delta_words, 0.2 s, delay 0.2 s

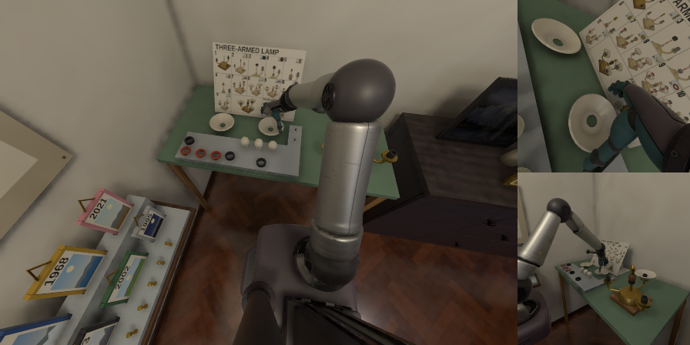R 60 592 616, 0 100 0, -51 0 86, 96, tips 15 -28 114, 21 121 114, 4 122 116, -12 122 112, -29 119 91. Base. Camera 1426, 0 87 50, 100 0 0

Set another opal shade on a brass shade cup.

R down 28t500502501i500498501m500498502r500498502l501498502 B500500500
